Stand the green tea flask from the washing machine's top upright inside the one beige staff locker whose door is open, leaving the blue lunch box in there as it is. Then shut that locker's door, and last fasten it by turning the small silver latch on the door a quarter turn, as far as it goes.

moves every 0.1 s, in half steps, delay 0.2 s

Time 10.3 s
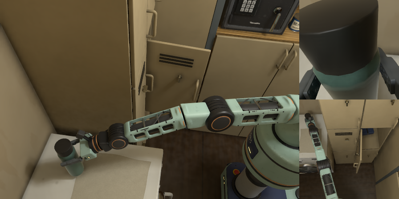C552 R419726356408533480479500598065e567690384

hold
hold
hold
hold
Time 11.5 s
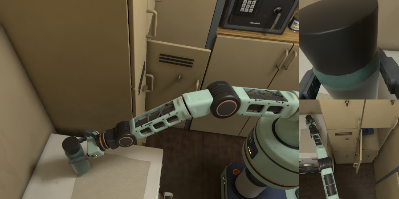C552 R427725359408532479478500598065e569672391

R648488547500484500500
R649488551500482500500
R648492553500482500500
R646492555500482500500
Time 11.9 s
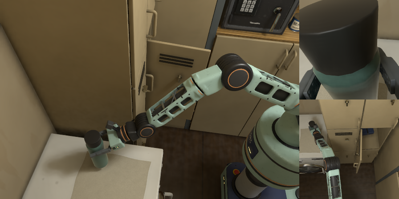C552 R448724365409532474472500596065e577652406

R646494557500484500500
R645496560500484500500
R645500563500484500500
R644504566500486500500
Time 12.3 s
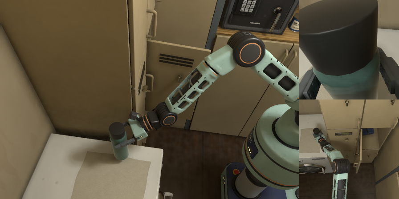C552 R470723374412532466464500593065e588640422

R642506566500486500500e578466584
R640508568500488500500e577470578
R640510568500488500500e578474573
R639512573498490500500
